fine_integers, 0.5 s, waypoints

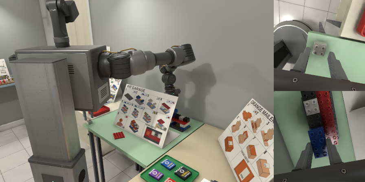R 489 -470 105, -9 -13 -99, -83 56 0, 31. L 373 103 48, 0 0 -100, 83 -56 0, 41. Base. Camera -718 -524 652, 92 23 -33, 23 -97 -4
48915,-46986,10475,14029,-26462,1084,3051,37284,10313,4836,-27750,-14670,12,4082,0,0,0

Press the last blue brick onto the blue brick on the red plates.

48823,-46936,9073,14030,-26458,1090,0,37271,10317,4844,-27804,-14776,12,4082,-11,0,3
